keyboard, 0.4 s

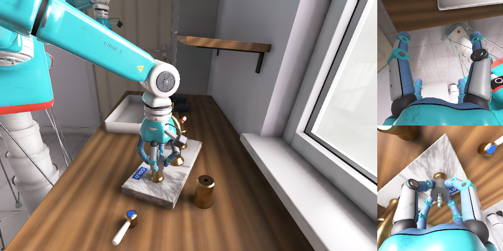R -55 295 380, 0 100 0, -99 0 10, 28, tips 0 -21 122, 21 0 123, 0 21 122, -21 0 123. L -425 81 1017, 0 100 0, 67 0 -74, 126, tips 0 73 123, 73 0 123, 0 -73 123, -73 0 123. Base. Camera 379, 4 44 90, 100 -9 0

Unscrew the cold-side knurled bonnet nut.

R> a1 w1 q24 x14
